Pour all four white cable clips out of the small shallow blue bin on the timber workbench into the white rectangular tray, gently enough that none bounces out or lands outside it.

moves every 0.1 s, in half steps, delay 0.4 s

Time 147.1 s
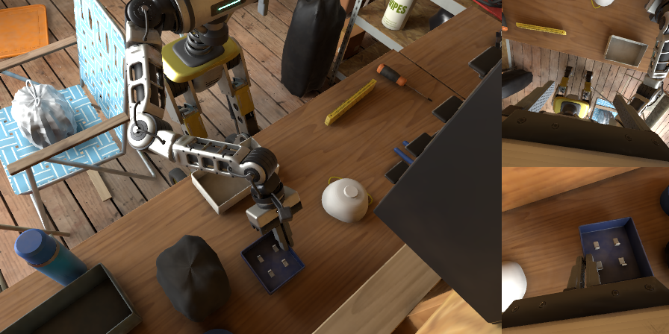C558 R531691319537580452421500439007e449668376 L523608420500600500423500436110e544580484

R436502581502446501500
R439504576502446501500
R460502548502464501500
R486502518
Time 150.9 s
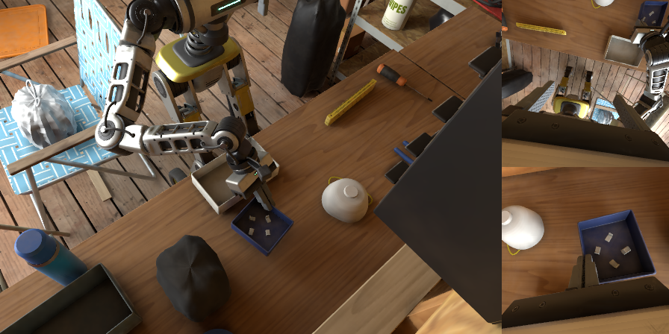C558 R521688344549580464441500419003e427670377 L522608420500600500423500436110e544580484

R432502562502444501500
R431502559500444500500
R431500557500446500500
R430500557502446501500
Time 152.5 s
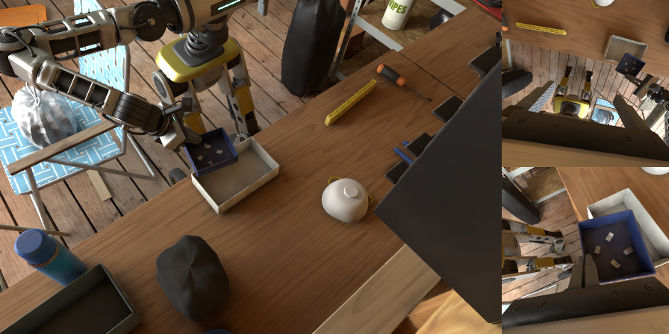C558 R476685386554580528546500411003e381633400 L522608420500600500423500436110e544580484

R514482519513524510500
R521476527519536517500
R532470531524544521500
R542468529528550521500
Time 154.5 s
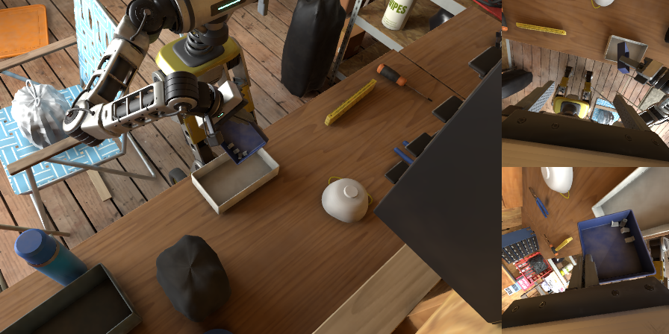C558 R508663384567567532433573487003e411665380 L522608420500600500423500436110e545580484

R485514465536512483500
R484512467533510484500
R485510469531508483500
R485508469531506485500
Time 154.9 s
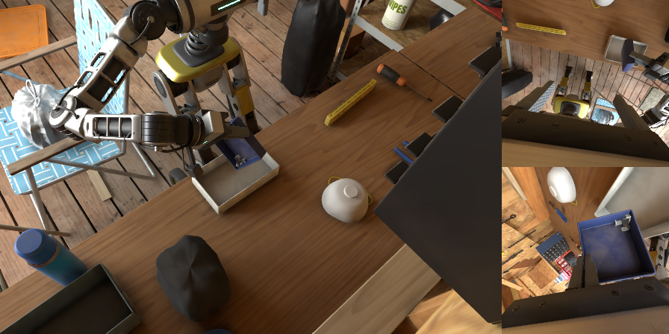C558 R505665374582544537447582521003e402669386 L522608420500600500423500436110e544580484

R487506470530506487500
R486506472530504487500
R486508472531504485500e505522509
R486508472531502485500
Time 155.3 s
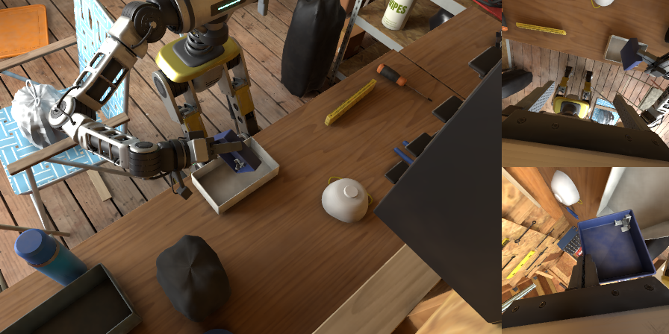C558 R502667368588526540457580541003e400673389 L522608420500600500423500436110e544580484

R488512473530502487500
R490512472531502489500e525534507
R492514473531500489500e534540508
R494516473531498489500e541540507
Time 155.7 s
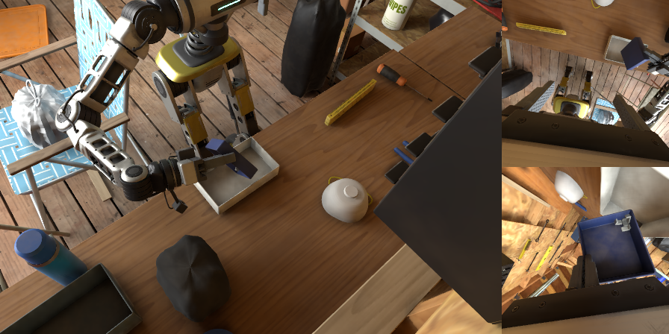C558 R499668362591507541467573560003e401678392 L522608420500600500423500436110e544580484

R495516476527498492500e541536507
R497514481524498495500e537532505
R499510487518498495500e529522504
R500506491512498497500e518514504
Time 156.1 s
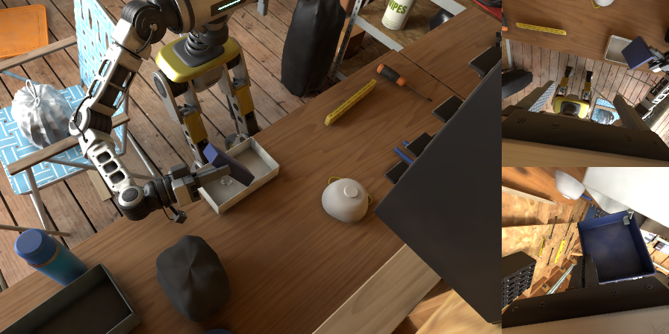C558 R496672355591488540474558577003e408687394 L522608420500600500423500436110e544580484

Re508506501
hold
hold
hold
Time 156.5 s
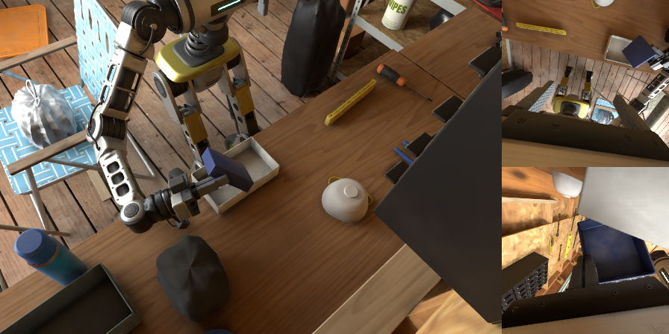C558 R496674352590480539474548584003e413692394 L522608420500600500423500436110e544580484

R499494502493502501500
R500484504483502504500
R500472509470502509500
R503462512457502514500
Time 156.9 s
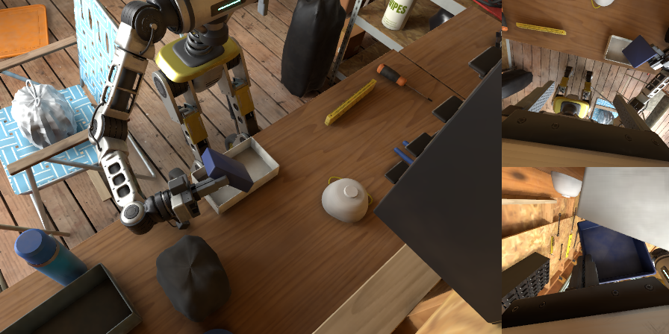C558 R496674352590479539474547584003e414692395 L522608420500600500423500436110e544580484

R506458516444500519500
R510462517439496524500
R514468517438494527500
R517476516439490530500
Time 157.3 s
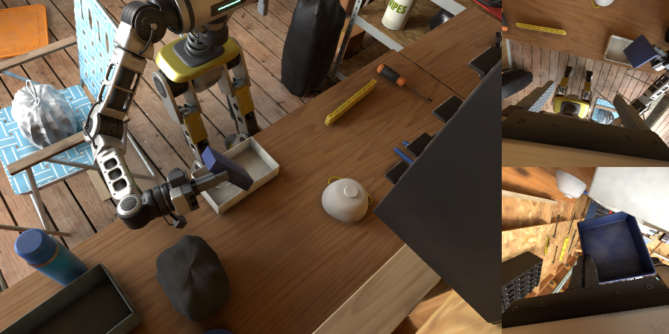C558 R496670353591490541473559576003e412690393 L522608420500600500423500436110e544580484

R519480512439486530500
R520486509441484531500
R524494504443482532500
R528502497443482532500
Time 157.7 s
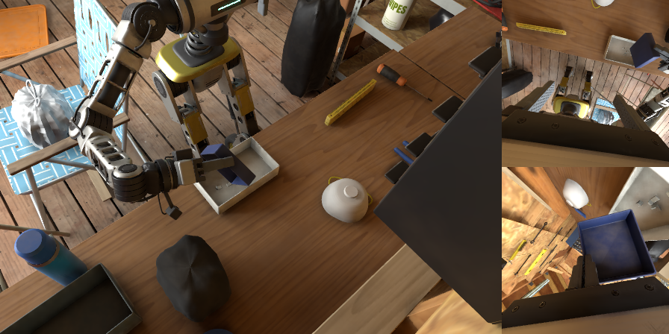C558 R499662357588526540457580542003e409679387 L522608420500600500423500436110e544580484

R534514482444482534500
R542524464444486534500
R553534438440494528500
R562542418438500523500
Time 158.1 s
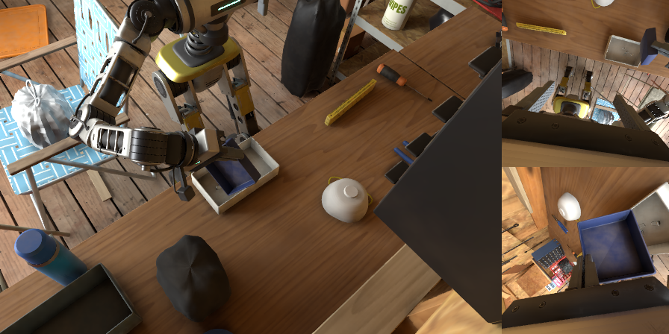C558 R503660358573561531436577499003e416668379 L522608420500600500423500436110e544580484

R566550402436504518500
R568554394437508514500
R564560397438502517500
R556566407444492524500
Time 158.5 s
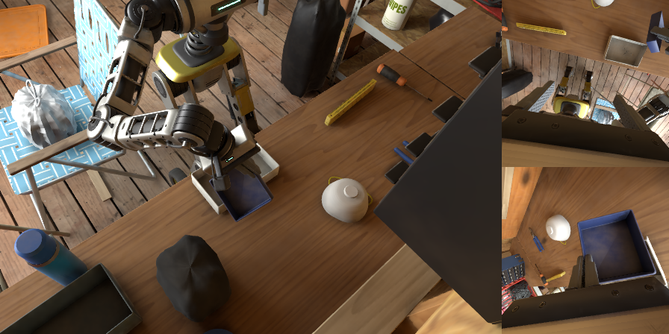C558 R513666348554584503422551465003e429661374 L522608420500600500423500436110e544580484

R541576431457488523500
R525580457471488516500
R511576479485492509500
R503564493e498520506
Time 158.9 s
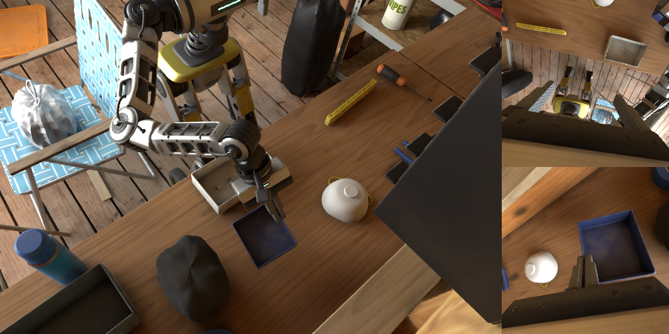C558 R527678327541584464416519449003e442661373 L522608420500600500423500436110e544580484

R501550498
R498538499
R499526502
R499516502
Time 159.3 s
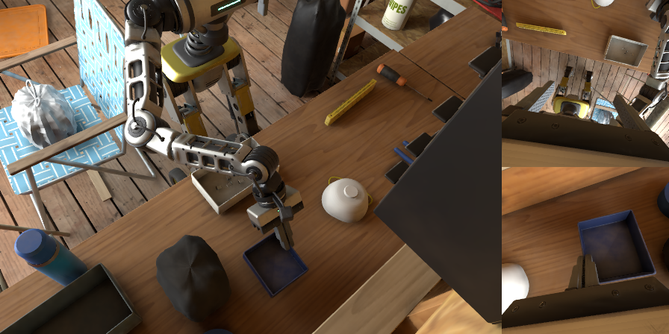C558 R532693318535580451419500441003e449665375 L522608420500600500423500436110e544580484

hold
R500502500498500499500
hold
hold
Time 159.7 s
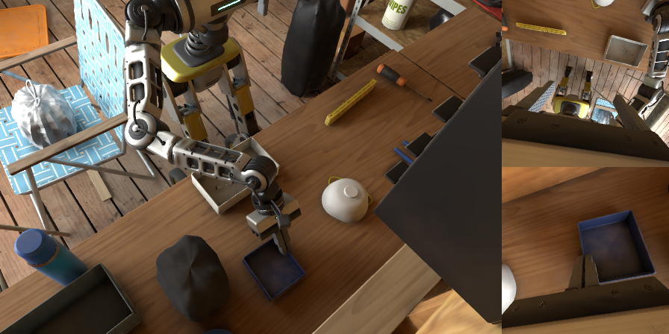C558 R532701318535580452419500441003e448668376 L522608420500600500423500436110e544580484

R500500500500500500524
hold
hold
hold
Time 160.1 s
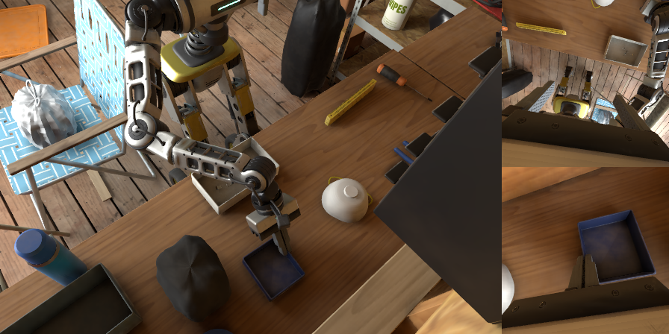C558 R532701318535580451419500441003e448668376 L522608420500600500423500436110e544580484

R500498500
R496490505
R491478511
R484460521
R478440530500500500540
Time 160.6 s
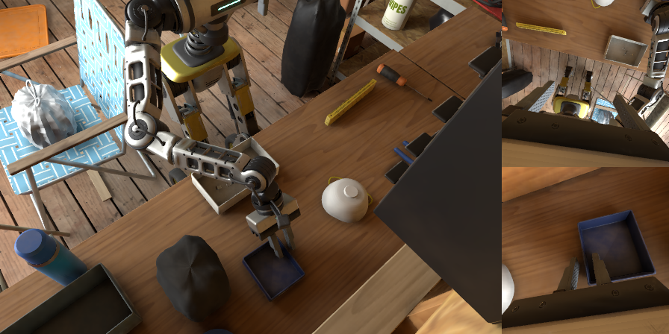C558 R532701318535580451419500441027e448668376 L522608420500600500423500436110e544580484

R474420535500500500540
R473410536502500501540
R476408535502500501540
R478414530500500500540e489460491
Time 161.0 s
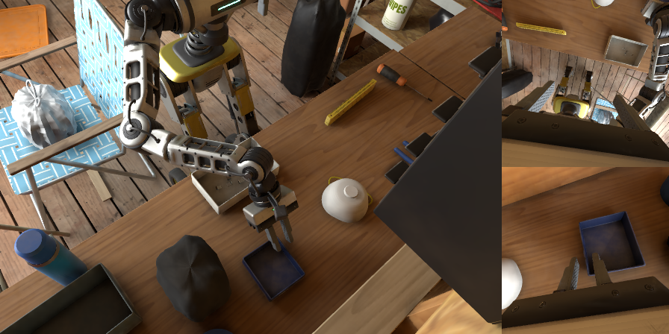C558 R530695322535580451419500441027e445667375 L522608420500600500423500436110e544580484

R484434521500500500512
R490458513
R497482507
hold
